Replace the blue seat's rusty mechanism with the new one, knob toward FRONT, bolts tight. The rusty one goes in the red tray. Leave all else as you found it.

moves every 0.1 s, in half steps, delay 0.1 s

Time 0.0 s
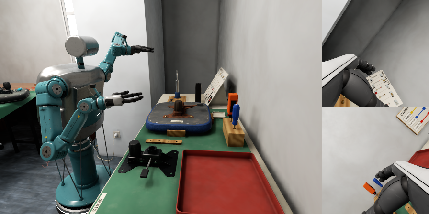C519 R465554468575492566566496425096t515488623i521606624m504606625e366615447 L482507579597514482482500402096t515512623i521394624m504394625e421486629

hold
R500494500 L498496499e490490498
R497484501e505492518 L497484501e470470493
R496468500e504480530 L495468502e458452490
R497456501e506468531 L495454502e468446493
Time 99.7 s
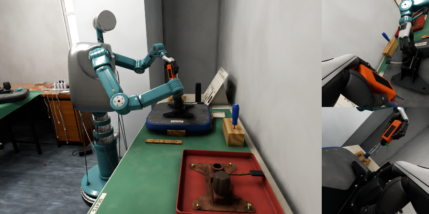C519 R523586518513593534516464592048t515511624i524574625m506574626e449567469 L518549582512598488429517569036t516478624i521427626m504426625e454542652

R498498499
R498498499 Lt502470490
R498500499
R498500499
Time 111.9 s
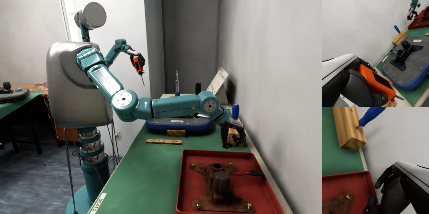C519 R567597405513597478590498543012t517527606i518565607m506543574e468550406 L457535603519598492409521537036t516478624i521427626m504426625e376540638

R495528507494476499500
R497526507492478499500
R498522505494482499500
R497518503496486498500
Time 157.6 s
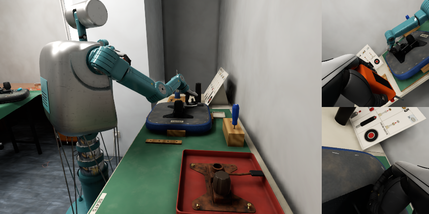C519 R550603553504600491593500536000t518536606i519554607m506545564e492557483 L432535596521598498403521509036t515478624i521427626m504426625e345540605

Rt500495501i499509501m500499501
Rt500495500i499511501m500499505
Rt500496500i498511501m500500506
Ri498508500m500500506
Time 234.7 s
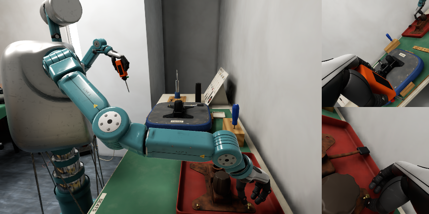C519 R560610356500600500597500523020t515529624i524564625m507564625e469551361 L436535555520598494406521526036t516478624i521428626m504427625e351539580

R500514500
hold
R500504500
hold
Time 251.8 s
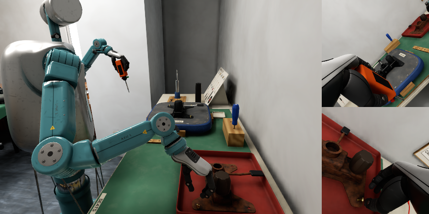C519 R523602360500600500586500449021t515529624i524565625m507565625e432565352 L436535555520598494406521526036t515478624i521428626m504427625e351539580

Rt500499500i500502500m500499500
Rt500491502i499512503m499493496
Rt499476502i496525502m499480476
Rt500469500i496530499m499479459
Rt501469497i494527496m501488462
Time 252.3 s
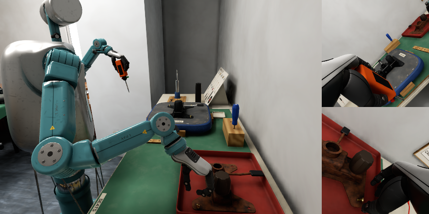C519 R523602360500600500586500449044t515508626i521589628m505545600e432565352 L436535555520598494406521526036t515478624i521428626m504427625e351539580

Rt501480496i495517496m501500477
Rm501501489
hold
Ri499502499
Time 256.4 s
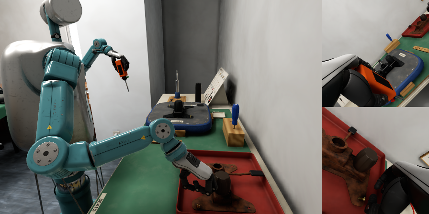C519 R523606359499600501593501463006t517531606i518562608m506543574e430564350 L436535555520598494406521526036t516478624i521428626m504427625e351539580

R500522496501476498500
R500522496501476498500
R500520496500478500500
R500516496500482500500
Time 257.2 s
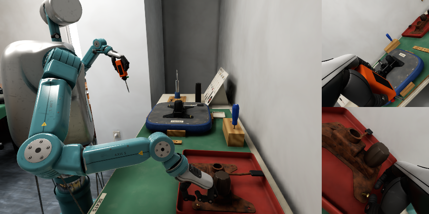C519 R523612358500600500599500485006t517531606i518562608m506543574e428561347 L436535555520598494406521526036t516478624i521428626m504427625e351539580

hold
R499504502
R500510504
R500514504
R500516504
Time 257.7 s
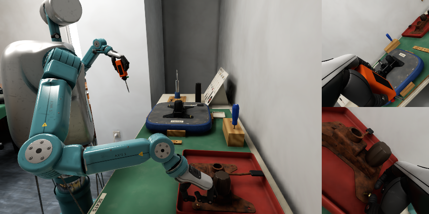C519 R523614358500600500599500485006t517531606i518562608m506543574e428561348 L436535555520598494406521526036t516478624i521428626m504427625e351539580

R499516502
R499516502
R500514500
R500512500
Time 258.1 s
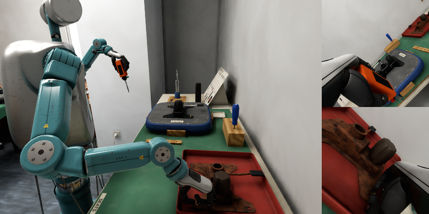C519 R523617359500600500599500485006t517531606i518562608m506543574e428563349 L436535555520598494406521526036t516478624i521428626m504427625e351539580

R500508500
hold
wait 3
R500502500
hold
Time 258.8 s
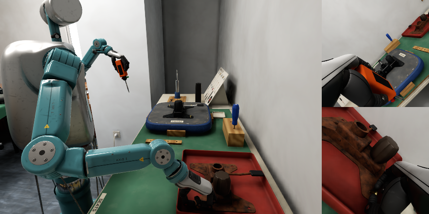C519 R523618359500600500599500484006t517531606i518562608m506543574e428563349 L436535555520598494406521526036t516478624i521428626m504427625e351539580

hold
R500502500
hold
R500502500
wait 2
Rt500503500i500497500
Rt500505500i500495500
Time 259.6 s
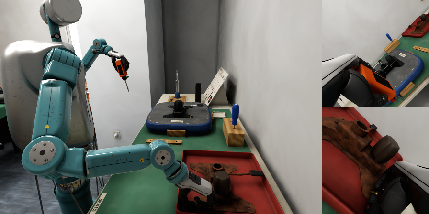C519 R524618359500600500599500484005t517532606i518562608m506543574e428563350 L436535555520598494406521526036t516478624i521428626m504427625e351539580

hold
Ri500495500
Ri500495500
Rt500501500i501495500
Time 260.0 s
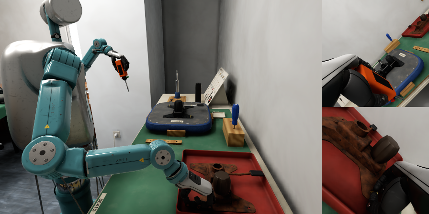C519 R524618359500600500599500484000t517536606i519555608m506543574e428563350 L436535555520598494406521526036t516478624i521428626m504427625e351539580

Rt500502500i501495500
R498502499t500503500 Lt502470490
Rt500503500
Rt500501499i500498499
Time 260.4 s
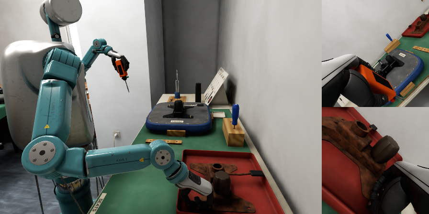C519 R524618359500600500599500484000t517538607i519553608m506543574e428563350 L436535555520598494406521526036t515478624i521428626m504427625e351539580

R501504498t500502498i500496498m501500497
hold
Rt501504498i501496498m500500497
R498502499m500500497
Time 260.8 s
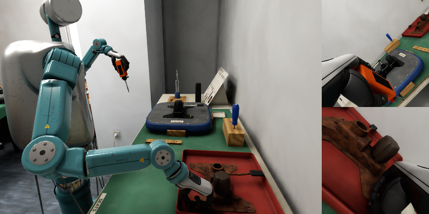C519 R524618359500600500599500485000t518537606i519552608m507543571e428563350 L436535555520598494406521526036t515478624i521428626m504427625e351539580

Rm500500497
Rm500500497
hold
Rm500500497
hold
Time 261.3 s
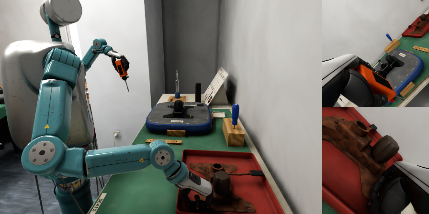C519 R523618359500600500599500484000t518537606i520552608m506543567e428563350 L436535555520598494406521526036t515478624i521428626m504427625e351539580

R500504500
Rm500501499
R500502500
hold
hold
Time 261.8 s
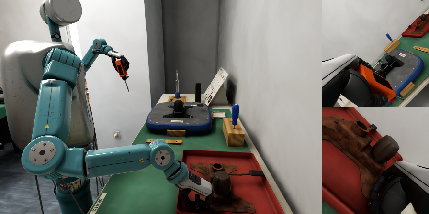C519 R524618359500600500599500484000t518537606i520552608m506544565e428563350 L436535555520598494406521526036t515478624i521428626m504427625e351539580

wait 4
R500498500
R500496500 Lt504470490
R500494500
R500490500
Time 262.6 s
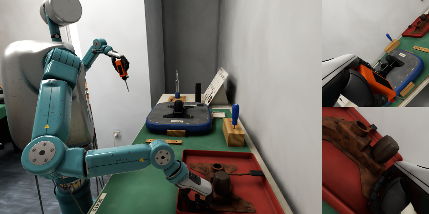C519 R523618359500600500599500484000t518537606i520552608m506544565e428563349 L436535555520598494406521526036t515478624i521428626m504427625e351539580

R500488500
R501488498
hold
R500498500
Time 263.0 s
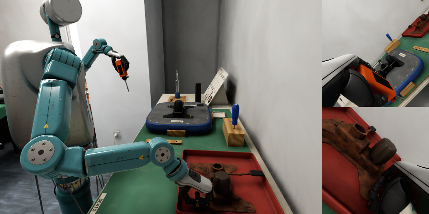C519 R523616359500600500599500484000t518538606i520552608m506544565e428562349 L436535555520598494406521526036t516478624i521428626m504427625e351539580

hold
hold
R500492500
R500484500
R500476500
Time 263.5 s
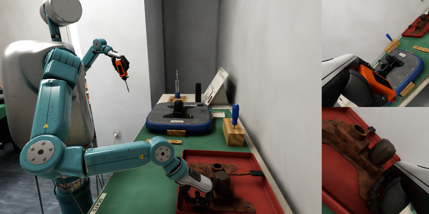C519 R523614359500600500599500484000t518538606i520552608m506544565e428562348 L436535555520598494406521526036t516478624i521428626m504427625e351539580

R500472500
R500462500501498498500
R496452505501496498500
R486442518500490496500
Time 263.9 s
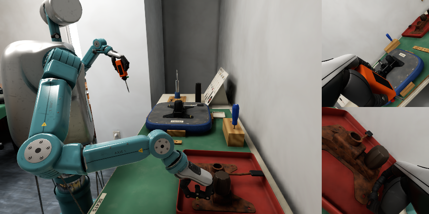C519 R523606359501600500599499486000t518538606i520552608m506544565e427560346 L436535555520598494406521526036t516478624i521428626m504427625e351539580

R476436535499482493500
R465440555498474490500
R460450572500468489500
R464466587501466492500
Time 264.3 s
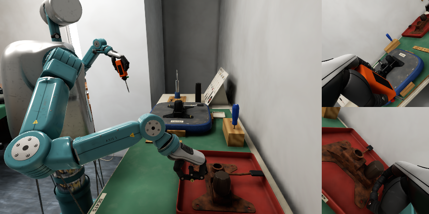C519 R517594370508600500600492503000t518538606i520552608m506544565e421557344 L436535555520598494406521526036t516478624i521428626m504427625e351539580

R472480599501468494500
R478490604502470495500
R482492606503470497500
R482494606503470497500e532500501
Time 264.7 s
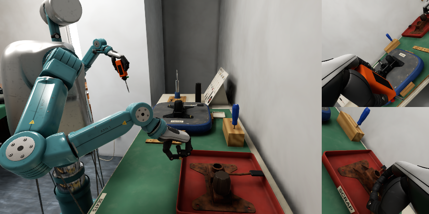C519 R512591389511599503597488523000t518538606i520552608m506544565e422558345 L436535555520598494406521526036t516478624i521428626m504427625e351539580

R482494606502470496500
R482496606502472496500
R482494606502472496500
R482494606503470497500
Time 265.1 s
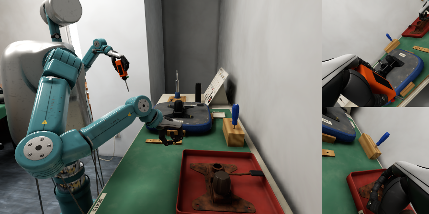C519 R508589411513599506589486542000t518538606i520552608m506544565e432559347 L436535555520598494406521526036t516478624i521428626m504427625e351539580

R482494606503470497500
R482496606502470496500
R484496606502470496500
R488498606497468497500
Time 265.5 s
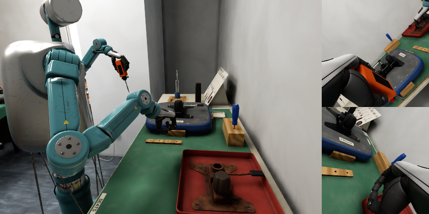C519 R504588434514599509578483561000t518538606i520552608m506544565e445563355 L436535555520598494406521526036t516478624i521428626m504427625e351539580

R492500608493468497500t499503499i500496497
R495502609489466495500
R497504610488466493500
R497504610488466493500
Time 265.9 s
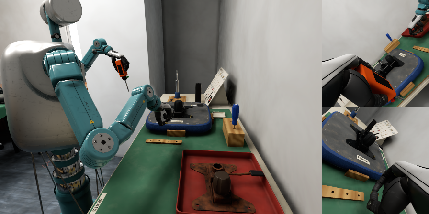C519 R503589456515599506561486578000t517538606i519552608m507544565e459569372 L436535555520598494406521526036t516478624i521428626m504427625e351539580

R495504609487466494500
R496504608487464494500
R498504608487464494500
R498504608487466494500
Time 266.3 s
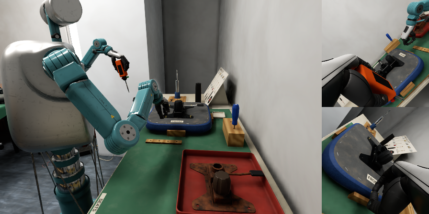C519 R502590482520598500535493593000t517538606i519552608m507544565e469569394 L436535555520598494406521526036t516478624i521428626m504427625e351539580

R498506608488466493500
R504512600490466493500
R511520590494468493500
R515524570498474495500
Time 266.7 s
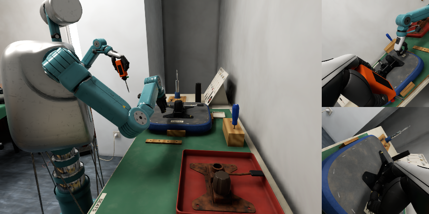C519 R503592504525597497511500599000t517538606i519552608m507544565e474565414 L436535555520598494406521526036t516478624i521428626m504427625e351539580

R517526551500478496500
R517522536502484496500
R515518526502488496500
R507510514
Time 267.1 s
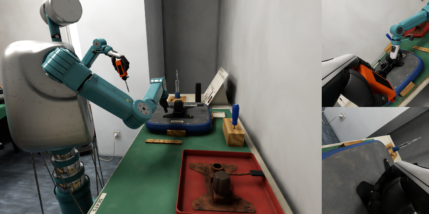C519 R506597512528596499499501600000t517538606i519552608m507544565e475562421 L436535555520598494406521526036t516478624i521428626m504427625e351539580

R502502505502498501500
hold
hold
R496508498
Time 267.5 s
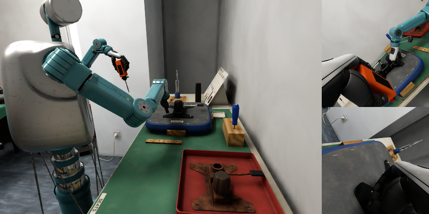C519 R507597513528596501497500600000t517538606i519552608m507544565e475562422 L436535555520598494406521526036t516478624i521428626m504427625e351539580

R493514497
R491518496
R493516497
R495516498
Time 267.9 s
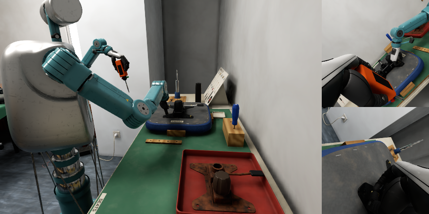C519 R505600513528596501498500600000t517538606i519552608m507544565e473564421 L436535555520598494406521526036t516478624i521428626m504427625e351539580

R496512498
R500510500
R500508500
hold
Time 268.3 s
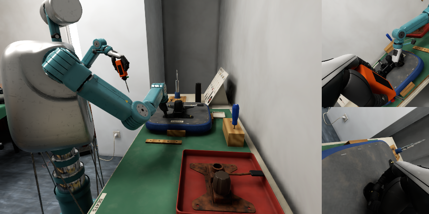C519 R505603513528596501498500600000t517538606i519552608m507544565e473565421 L436535555520598494406521526036t516478624i521428626m504427625e351539580

hold
hold
R500502500
hold
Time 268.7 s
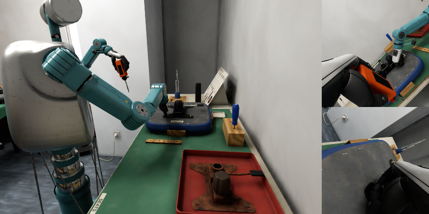C519 R505603513528596501498500600000t517538606i519552608m507544565e473565421 L436535555520598494406521526036t516478624i521428626m504427625e351539580

R500504500
hold
hold
R500500500
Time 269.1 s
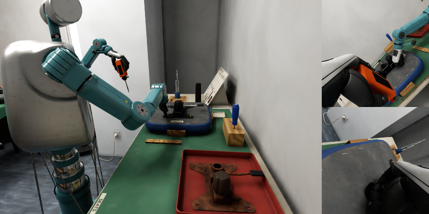C519 R505603513528596501497500600000t517538606i519552608m507544565e472565421 L436535555520598494406521526036t516478624i521428626m504427625e351539580

hold
hold
hold
Rt500501499i501497498
Rt500501500i500499500
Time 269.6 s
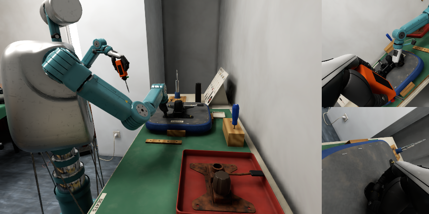C519 R505603513528596501498500600000t517538606i519552608m507544565e473565421 L436535555520598494406521526036t516478624i521428626m504427625e351539580

Rt500499500i500501500
Rt500498500i500502500
Rt500497500i500503500
Rt500497500i499503500
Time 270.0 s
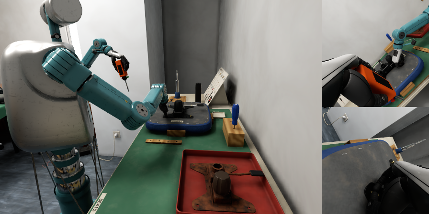C519 R505603513528596501498500600000t517535606i519554608m507544565e473565421 L436535555520598494406521526036t516478624i521428626m504427625e351539580

Rt500493501i498511500m500500503
Rt500495501i498511500
Rt500498500i499507500m500498504
Ri500501500m500500506
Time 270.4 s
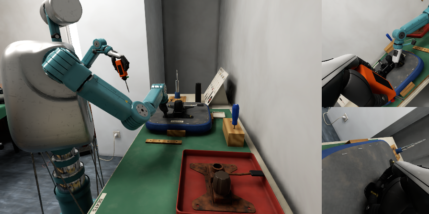C519 R505603513528596501498500600008t517530607i518564608m507543568e473565421 L436535555520598494406521526036t516478624i521428626m504427625e351539580

Rm500500506
hold
hold
R504500500500496511500
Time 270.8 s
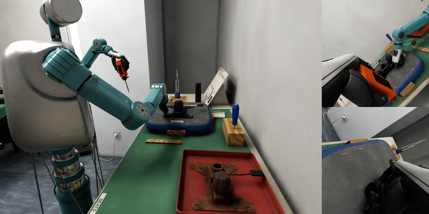C519 R505603513528596501498500600007t517531606i518564608m507543574e473565421 L436535555520598494406521526036t516478624i521428626m504427625e351539580

R507500499497490521500
R510500498498488525500
R509500500498488525500
R507500499499490522500
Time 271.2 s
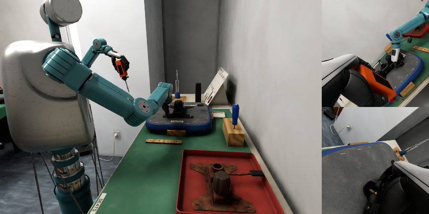C519 R506603513512599501490501599007t517531606i518563608m507543574e475561424 L436535555520598494406521526036t516478624i521428626m504427625e351539580

R507502499501492518500
R504502500500494511500
hold
hold
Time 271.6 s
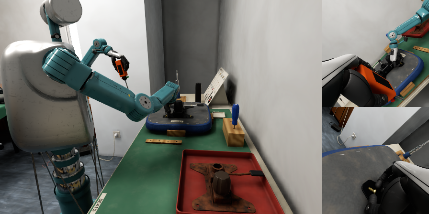C519 R506603513503600501485500599007t517531606i518563608m507543574e476558427 L436535555520598494406521526036t516478624i521428626m504427625e351539580

hold
R500502500
R500504500
R500506500
R501508498
hold
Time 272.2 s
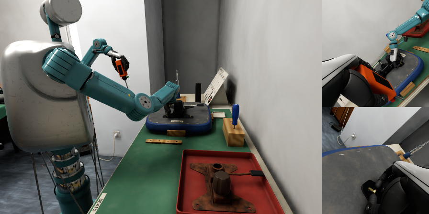C519 R507604513503600501485499599007t517531606i518563607m507543574e476558427 L436535555520598494406521526036t516478624i521428626m504427625e351539580

hold
hold
R500502500i499501501
R499502497t500499501i499501502
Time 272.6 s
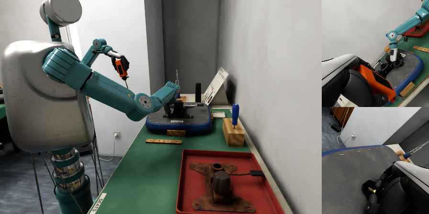C519 R507604513503600501485500599007t517531606i518563607m507543574e476558427 L436535555520598494406521526036t516478624i521428626m504427625e351539580

Rt501499501
hold
R498504499
hold
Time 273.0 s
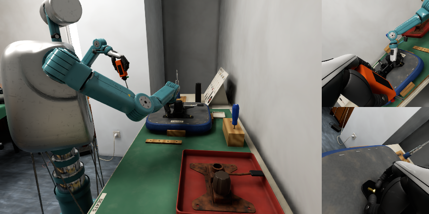C519 R506603513503600501486500599008t518530607i518563608m507543574e476558427 L436535555520598494406521526036t516478624i521428626m504427625e351539580

Rt500500499
hold
hold
R498502499
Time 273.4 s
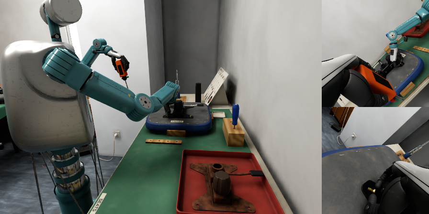C519 R506603513503600501486500599007t518531606i518563608m507543574e476558427 L436535555520598494406521526036t516478624i521428626m504427625e351539580

R496498498
hold
R496500498i500501500
hold
hold
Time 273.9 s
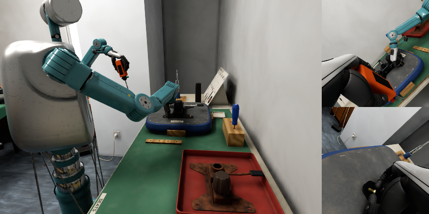C519 R506603512503600501485500599008t518531606i518564608m507543574e476559427 L436535555520598494406521526036t516478624i521428626m504427625e351539580

hold
Rt500505501i501495500
hold
Ri501494499
Ri500494500
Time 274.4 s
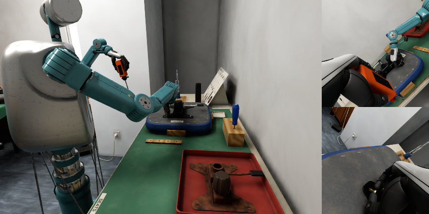C519 R506603512503600501485500599001t518535607i519559608m507543574e476559427 L436535555520598494406521526036t516478624i521428626m504427625e351539580

Ri500495500
R500502500t500498499i500499499
R500504500t500499498m500500498
R500506500t500502498i501498499m500500497
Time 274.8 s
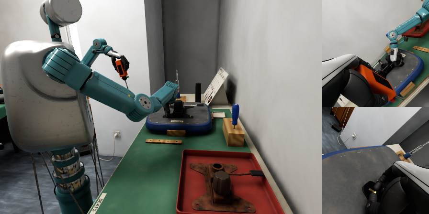C519 R506604513503600501485500599002t518533606i519557607m507543573e476559427 L436535555520598494406521526036t516478624i521428626m504427625e351539580

Ri500498500
R501506498m500500498
R501508498m500500498
hold
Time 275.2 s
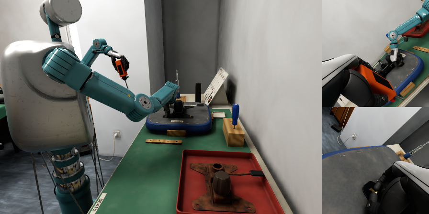C519 R506604513503600501485499599000t518535606i519555607m507544570e476559427 L436535555520598494406521526036t516478624i521428626m504427625e351539580

hold
hold
hold
hold
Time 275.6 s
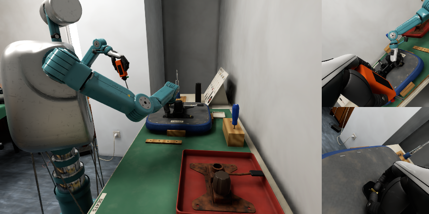C519 R506604513503600501485499599000t518535606i519555607m507543569e476559427 L436535555520598494406521526036t516478624i521428626m504427625e351539580

hold
hold
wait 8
R501500498
R500500496
